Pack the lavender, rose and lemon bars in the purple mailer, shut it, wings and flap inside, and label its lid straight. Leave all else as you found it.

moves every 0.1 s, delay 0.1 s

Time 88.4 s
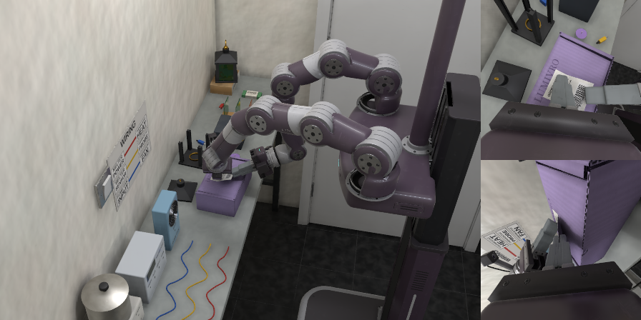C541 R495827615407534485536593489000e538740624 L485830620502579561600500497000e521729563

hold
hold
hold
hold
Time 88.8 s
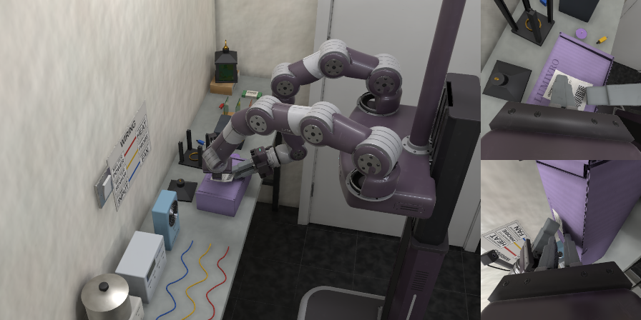C541 R495826614407534485536593489017e538740624 L485830620502579561600500497000e521730563

R503498499
R510495497
R515493495
R516492496
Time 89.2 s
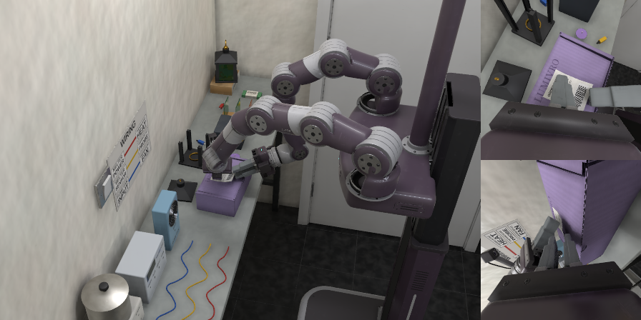C541 R497826614407534485536593489017e538739624 L485830620502579561600500497000e521729563

R518489499500500500512
R521485503
R524483505500500500517 L502500499
R525481507 L502492499
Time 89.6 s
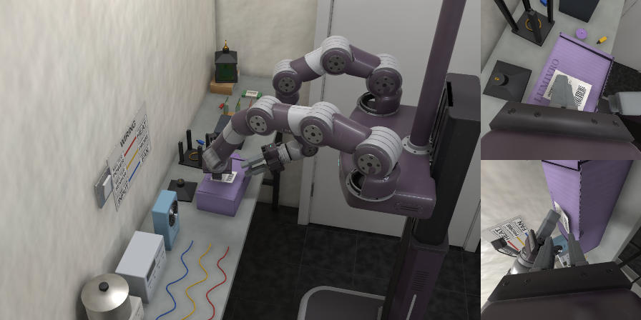C541 R507820614407535485536593490041e540735626 L485830620502579561600500497000e521729563

R524480506500500501509 L507488497
R522483505 L516490494
R516488503 L518498493
R507494501 L511507496
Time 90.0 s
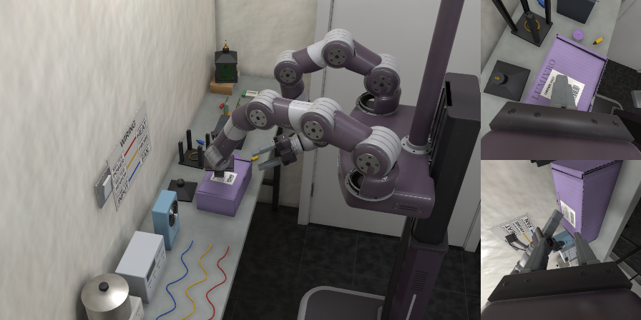C541 R516813617407535485536593490051e542731631 L488827619501580561600500497000e522724563

L505511499
L502509499
L501504499
hold
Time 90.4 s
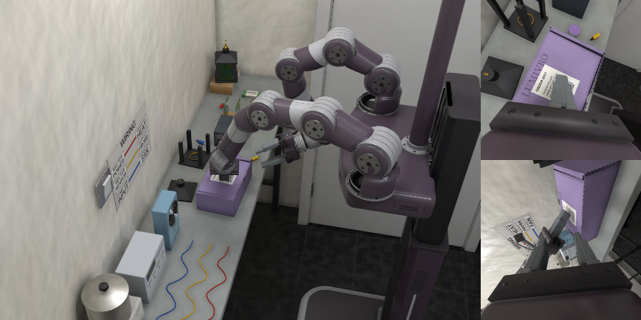C541 R517812617407534485536593490051e543731632 L491830618502579561600500497000e522726563

L502498499
L502492499
L506488497
L516491494
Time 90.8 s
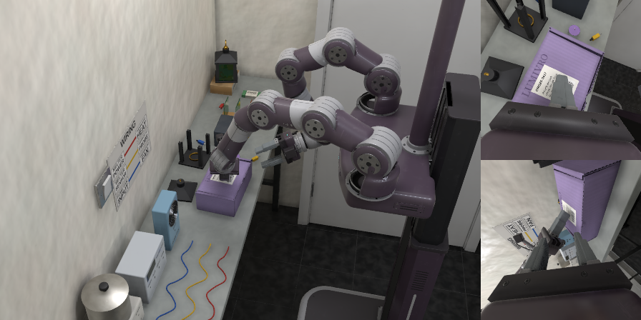C541 R517812617407534485536593490051e543731632 L491829618502580561600500497000e522724563

L517499495
L511508497
L505510498
L502508499
